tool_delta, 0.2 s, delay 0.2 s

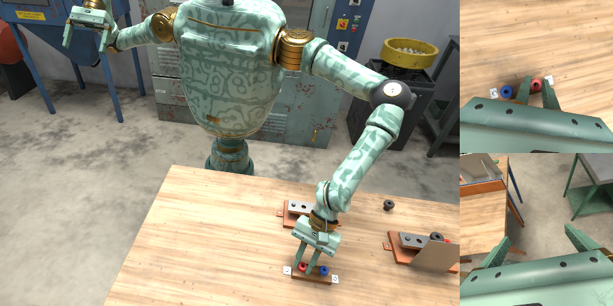R -460 342 907, -16 68 -72, -99 -8 14, 110. L 209 706 367, -27 88 -39, -82 0 57, 23. Base. Camera 750, 1 65 76, 100 -2 0

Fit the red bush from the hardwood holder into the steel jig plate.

R500500500 L505499493500500500478 B500500500
